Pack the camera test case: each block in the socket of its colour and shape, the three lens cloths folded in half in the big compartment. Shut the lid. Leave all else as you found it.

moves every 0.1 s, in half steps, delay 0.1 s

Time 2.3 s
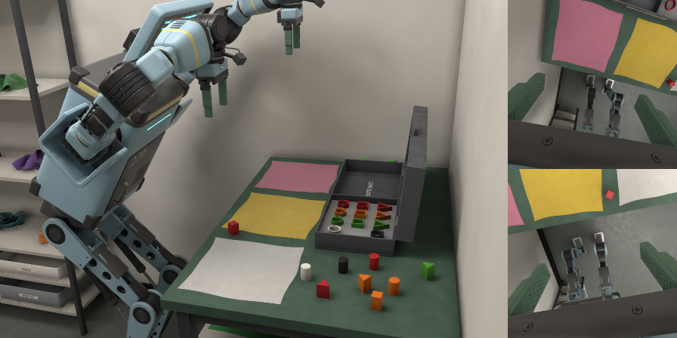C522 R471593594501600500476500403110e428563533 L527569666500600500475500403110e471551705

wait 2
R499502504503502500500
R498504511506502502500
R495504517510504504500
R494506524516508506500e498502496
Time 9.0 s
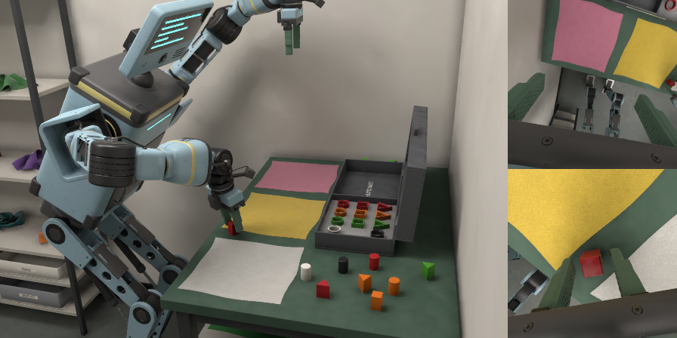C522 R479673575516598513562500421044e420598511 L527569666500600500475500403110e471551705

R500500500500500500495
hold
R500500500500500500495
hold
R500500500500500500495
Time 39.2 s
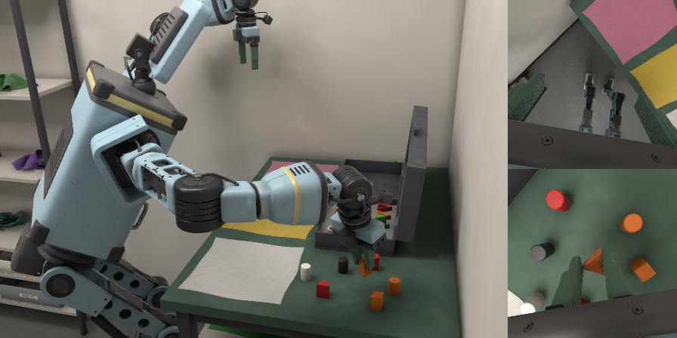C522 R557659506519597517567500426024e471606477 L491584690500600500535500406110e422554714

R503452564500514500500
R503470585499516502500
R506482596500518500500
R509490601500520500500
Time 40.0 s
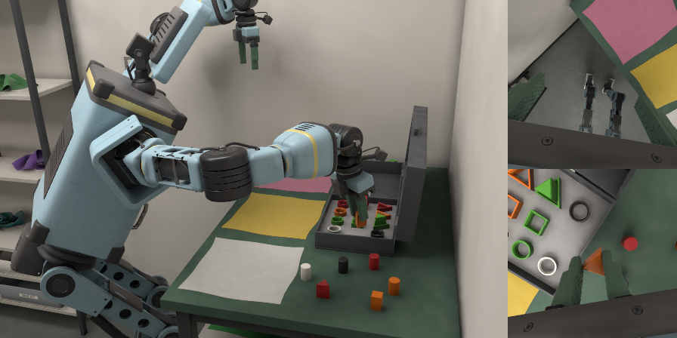C522 R561650545523597510546499411024e487596492 L491584690500600500535500406110e422554714

R526500598501516498500
R533500593501516498500
R541500587500516500500e549480586
R553504579500516500500
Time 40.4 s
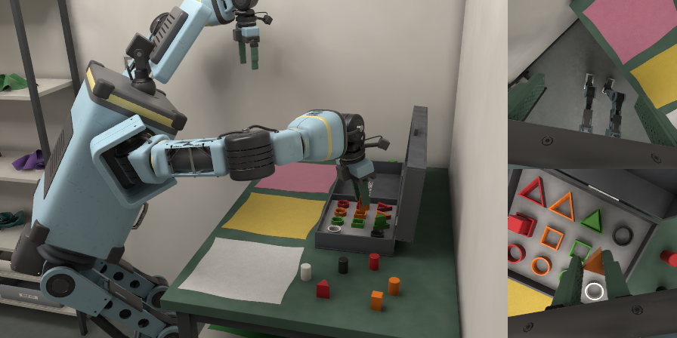C522 R567650563524597508535499406024e495593503 L491584690500600500535500406110e422554714

R562506565501516498500
R560516547501514498500
R550524528498510499500
R531532514
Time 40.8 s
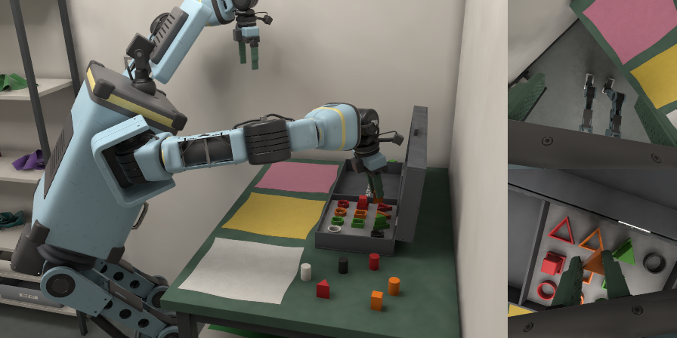C522 R579652576525597505525499403024e504593523 L491584690500600500535500406110e422554714

R510534504
R503528497
R500520497
R500510500
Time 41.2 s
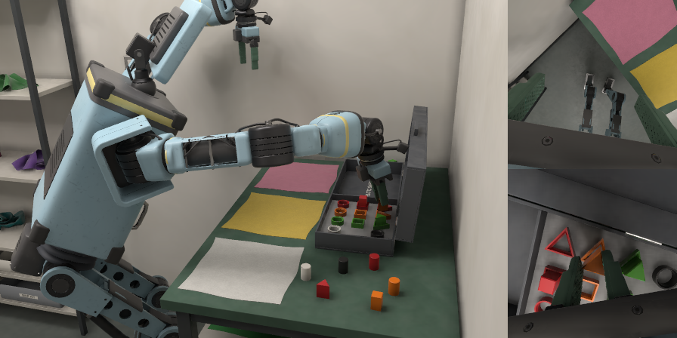C522 R582659577525597505524498403024e506597528 L491584690500600500535500406110e422554714

R500504500
hold
hold
R500504500
R498506499
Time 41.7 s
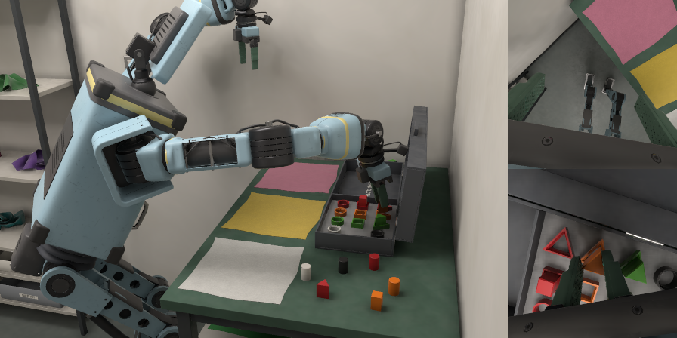C522 R582660577525597505524498403024e507598527 L491584690500600500535500406110e422554714

R498508499e498498499
R500510500e497496500
R500510500
R500512500
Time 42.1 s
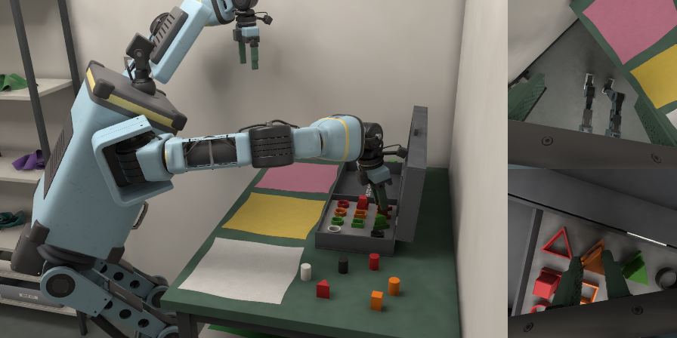C522 R581662577525597505524498403024e507598528 L491584690500600500535500406110e422554714

R500512500
R500512500
R500510500
R500508500
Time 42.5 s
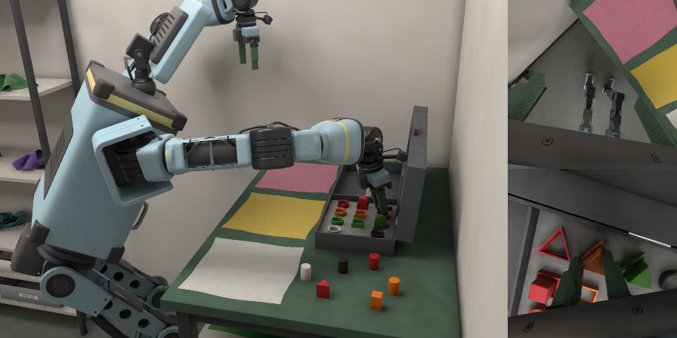C522 R581665577525597505524498403024e507599528 L491584690500600500535500406110e422554714

R500504500
hold
hold
R500502500500500500511
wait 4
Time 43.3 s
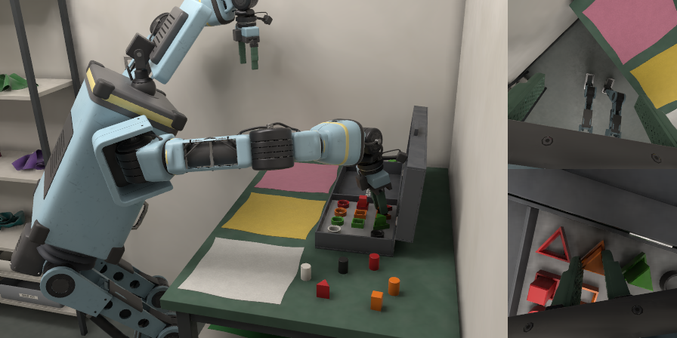C522 R582665577526596505524498403024e507599528 L491584690500600500535500406110e422554714

hold
hold
R500500500
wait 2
R500492500
R500484500
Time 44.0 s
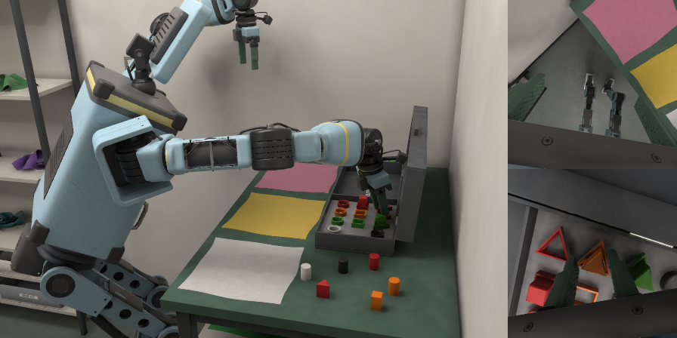C522 R581665577526597505524498403035e507599528 L491584690500600500535500406110e422554714

R500468500
R498456499
R492448491500504500500
R480450480500506500500
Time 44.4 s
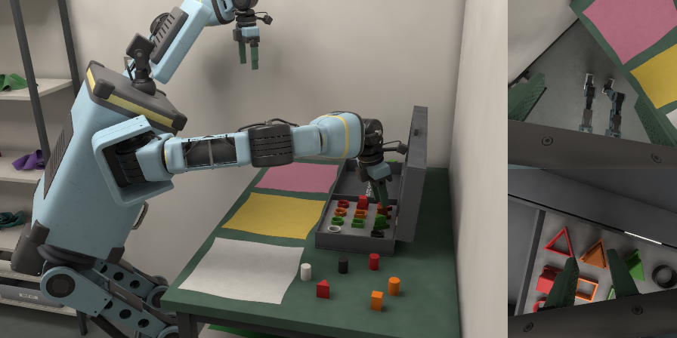C522 R581657577526597505524498403035e506597527 L491584690500600500535500406110e422554714

R459466459500510500500e475474441
R441484440502516501500e464480417
R435496429502518501500e458488412
R433500425502518501500
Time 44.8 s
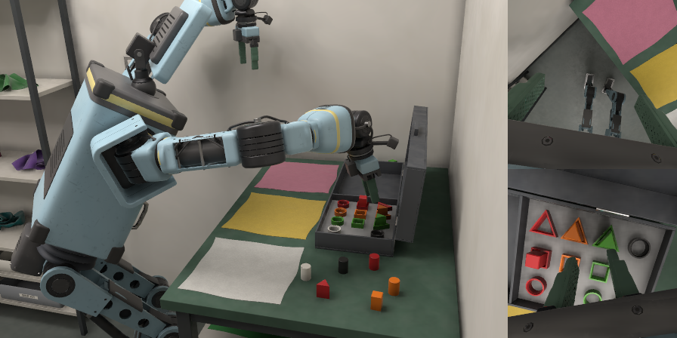C522 R571651566526596503514499401035e501592515 L491584690500600500535500406110e422554714

R436502422499518502500
R441504419499518502503
R446506416502518501500
R452506412502516501500
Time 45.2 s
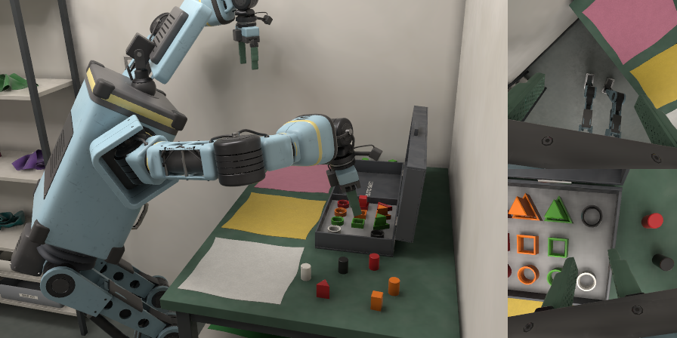C522 R557651547527596499499500400038e487595492 L491584690500600500535500406110e422554714

R455506409499516502500
R457504409499518502504
R456506411499518502500
R457506409500516500500
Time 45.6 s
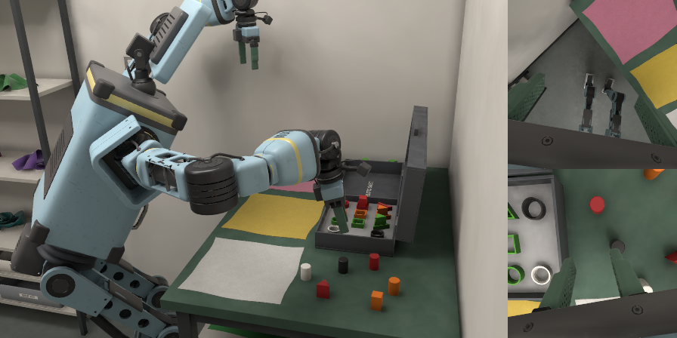C522 R548652529526596496488500401042e477600482 L491584690500600500535500406110e422554714

R459506410500516500500
R459506410499516502503
R459510416499516502500
R465516424500514500500
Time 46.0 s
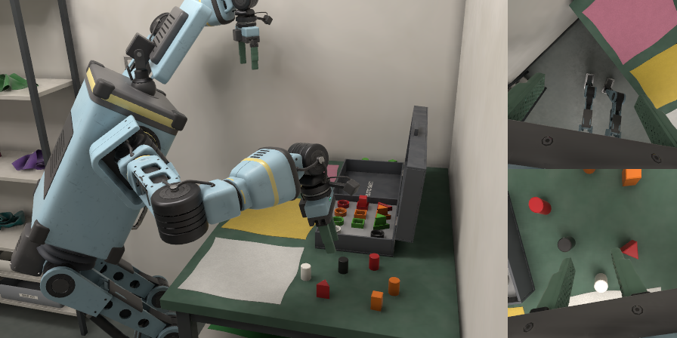C522 R539654510525596493476500403045e462609472 L491584690500600500535500406110e422554714

R475528446500510500500
R485536468500506500500
R493532486
R498520496
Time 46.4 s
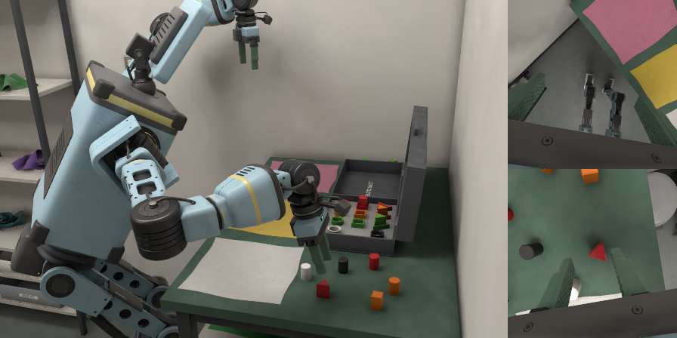C522 R534661499525596492469500405045e451615468 L491584690500600500535500406110e422554714

R500510500
hold
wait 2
R500506500
R503516500
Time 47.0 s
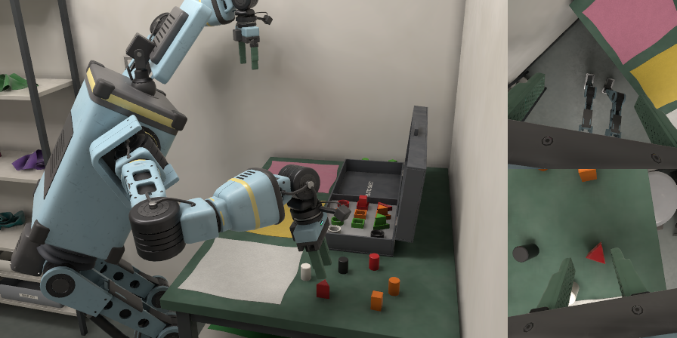C522 R534662499525596492469500405045e451615468 L491584690500600500535500406110e422554714

R501526498
R501532498
R501532498
R500528500
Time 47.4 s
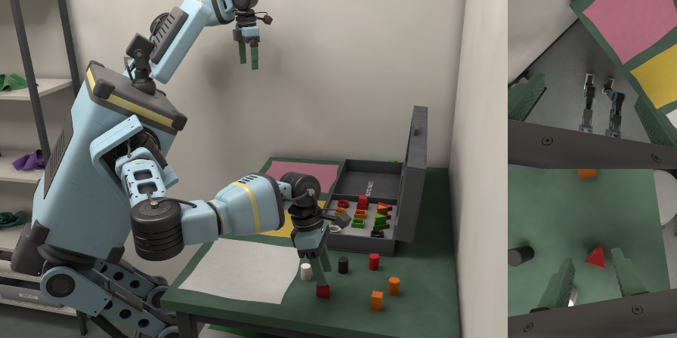C522 R534668499525597492469500405045e451615468 L491584690500600500535500406110e422554714

R500524500
R500518500
hold
R500502500
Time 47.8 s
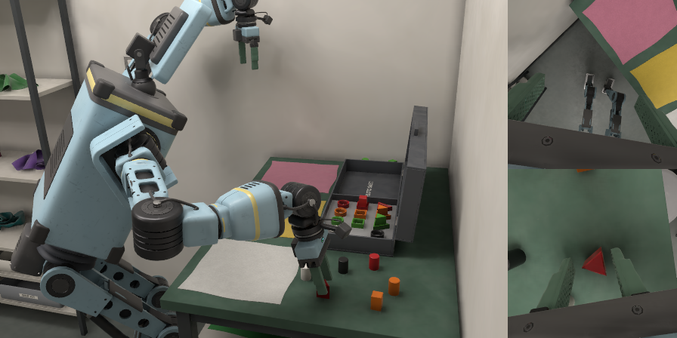C522 R535672499525597492470500405045e451615468 L491584690500600500535500406110e422554714

hold
hold
R500500500500500500495
hold
R500500500500500500495
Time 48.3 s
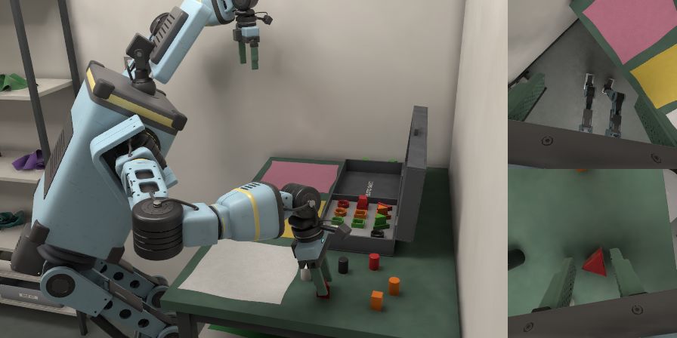C522 R535673499525596492470500405040e451615468 L491584690500600500535500406110e422554714

R500500500500500500495
R500500500500500500495
R500500500500500500495
R500500500500500500495
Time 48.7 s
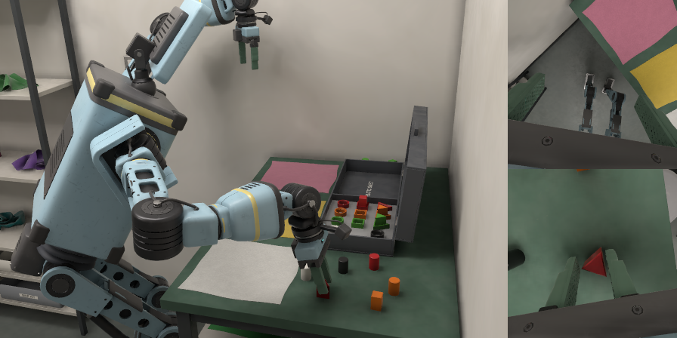C522 R535673499525596492470500405030e451615468 L491584690500600500535500406110e422554714

R500500500500500500495
R500500500500500500495
R500500500500500500495
hold
R500500500500500500495
hold
R500500500500500500504
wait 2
R500494500
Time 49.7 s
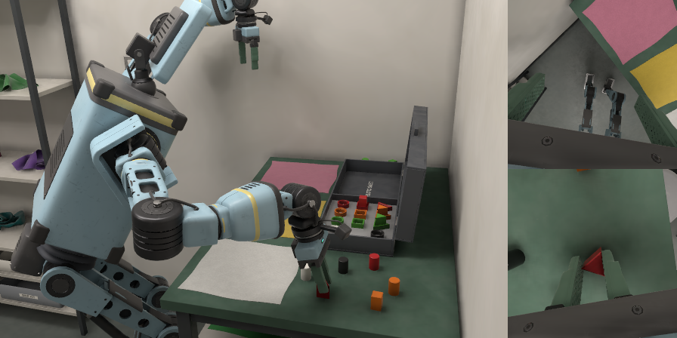C522 R535673499525596492470500405024e451615468 L491584690500600500535500406110e422554714

R500484500
R500468500
R500456500
R502446504
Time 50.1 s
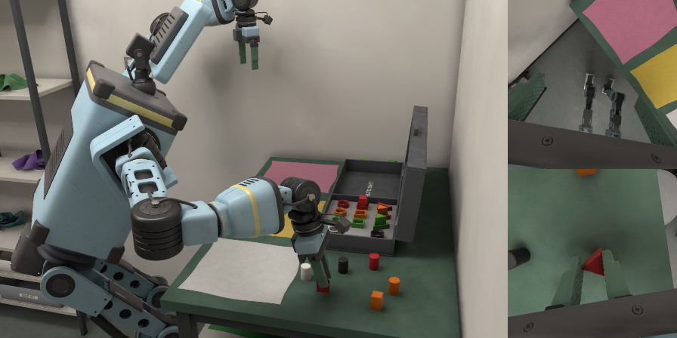C522 R534666499525596492469500405024e451615468 L491584690500600500535500406110e422554714

R505440510
R513444528499496502500
R523454550499492502500
R533468572500488500500
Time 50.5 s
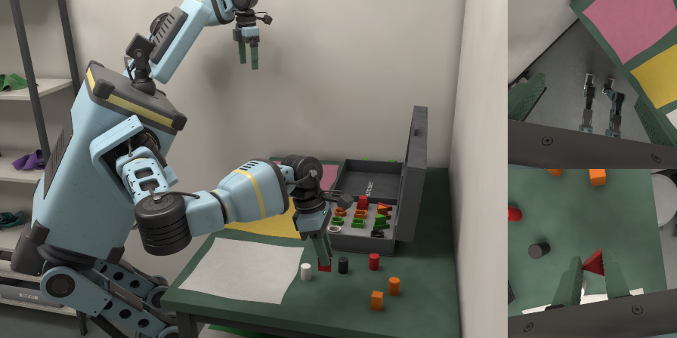C522 R537654505525597492472500404024e457611470 L491584690500600500535500406110e422554714

R538484584500486500500
R538490590500484500500
R538490590501484498500
R540490591501484498500e565466547
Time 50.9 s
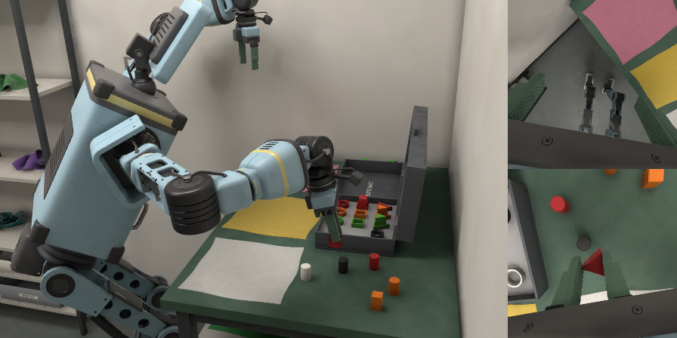C522 R545651524526597495483500401024e471605477 L491584690500600500535500406110e422554714

R540492591500484500500e564462551
R541490590500484500500e560468553
R541492587500486500500e558470559
R541494587501486498500
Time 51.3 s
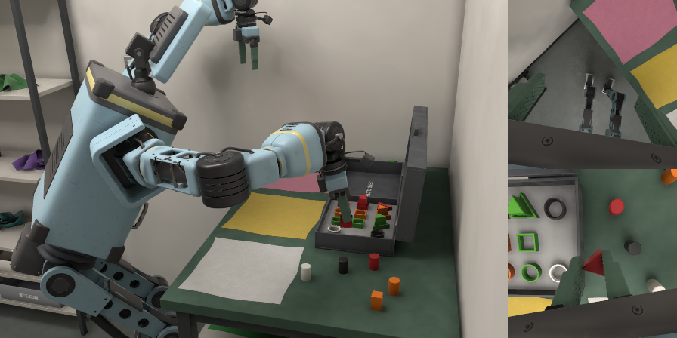C522 R554649544526597498495499400024e485597490 L491584690500600500535500406110e422554714

R545494585501484498500
R548496582500484500500
R550500579500486500500
R553502576501488498500
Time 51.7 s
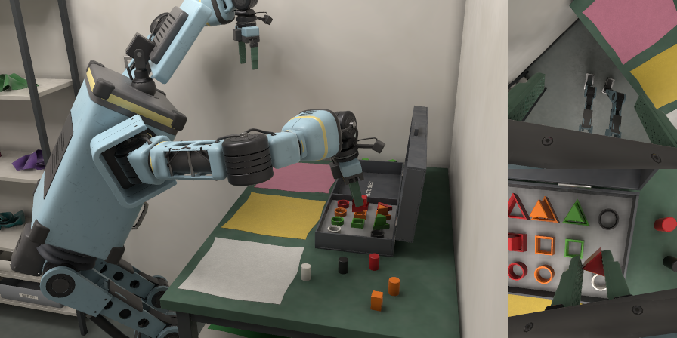C522 R565649562525597501506499400024e497594505 L491584690500600500535500406110e422554714

R554504575501486498500
R556504573500486497500e538496587
R557504571500486497500
R555502570500488497500
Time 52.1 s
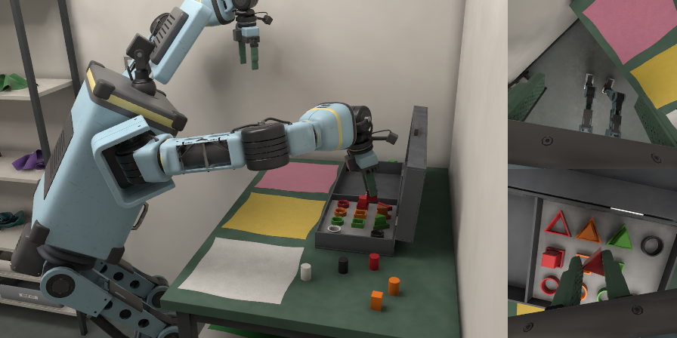C522 R575650576526597503515499401024e503594519 L491584690500600500535500406110e422554714

R549506565500488500500
R537518549500490500500
R526530531
R514534512500498497500
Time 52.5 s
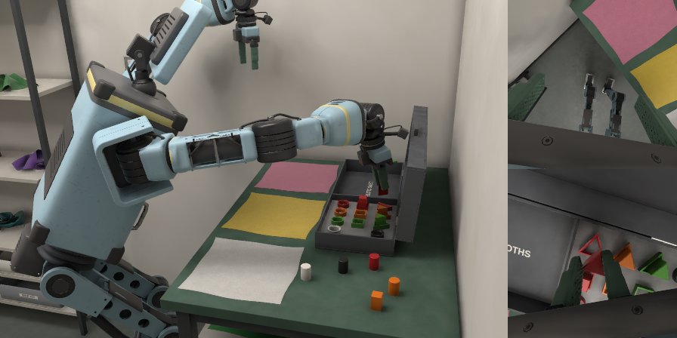C522 R585653590525597506523500403024e509599540 L491584690500600500535500406110e422554714

R504534501
R501528498
R500518500
R500510500
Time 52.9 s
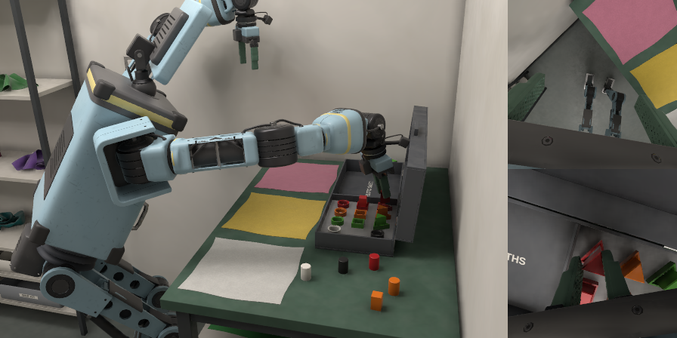C522 R586659590526596506524499403024e509602540 L491584690500600500535500406110e422554714

hold
hold
hold
R499502502
R499506502
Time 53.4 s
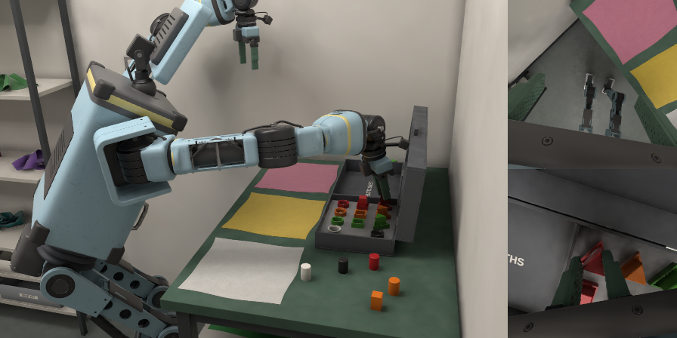C522 R586660590526596506524499403024e509602540 L491584690500600500535500406110e422554714

R497508500
R497510500
R500510500
R500510500e500498503
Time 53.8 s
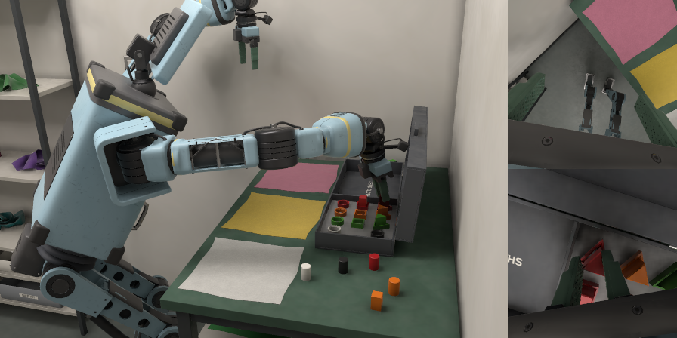C522 R585662590526596506524499403024e509603540 L491584690500600500535500406110e422554714

R500510500
R500512500
R500514500
R500508500
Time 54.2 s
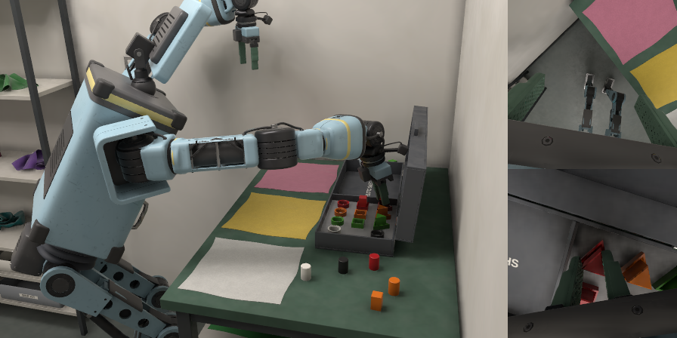C522 R585665590526596506524499403024e509604540 L491584690500600500535500406110e422554714

hold
hold
R500502500500500500511
hold
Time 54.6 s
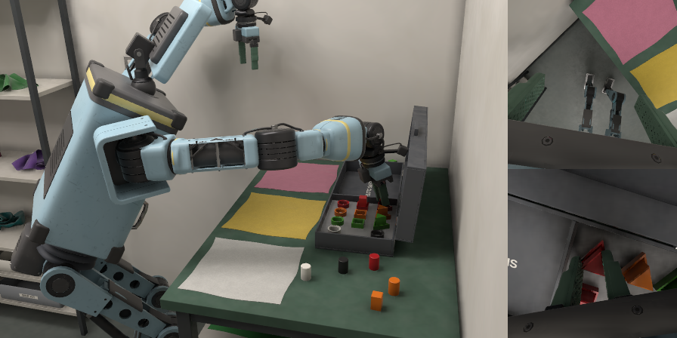C522 R585665590526596506524499403024e509604540 L491584690500600500535500406110e422554714

hold
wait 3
R500492500
R500484500
R500470500
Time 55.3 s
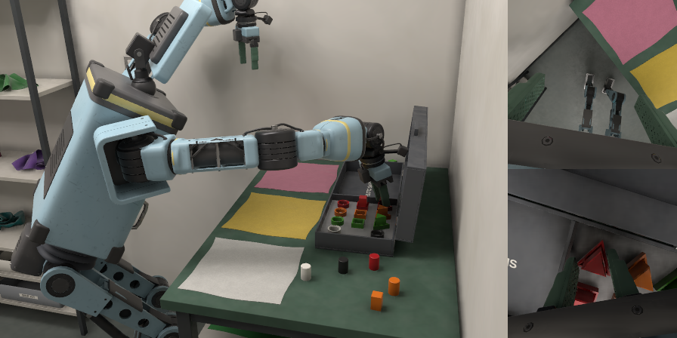C522 R585665590526596506524499403035e509604540 L491584690500600500535500406110e422554714

R498458499
R494448492
R485448481500502500500
R468464458500506500500e486468440
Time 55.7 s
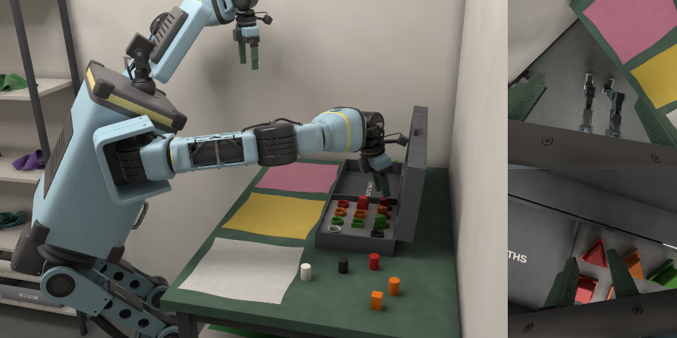C522 R584654589526596506524499403035e508598537 L491584690500600500535500406110e422554714

R451482438500510503500
R441494424500512503500
R440496423502510501500
R443500420502510501500
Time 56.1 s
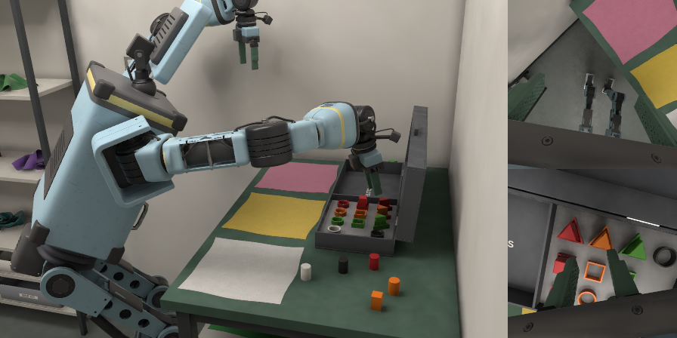C522 R575651577526596504517499402035e504595522 L491584690500600500535500406110e422554714

R445502417499510502503e458500415
R449504415499510502500e452504418
R452504415502510501503e451508425
R458508412500510503500
